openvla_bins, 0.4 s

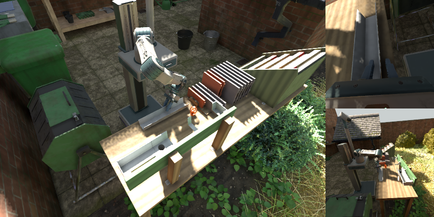R 21 -1 1244, -44 87 23, -55 -46 70, 31. Base. Camera 965, 1 -66 -75

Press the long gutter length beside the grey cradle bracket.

128 128 128 130 128 128 0 128 128 128
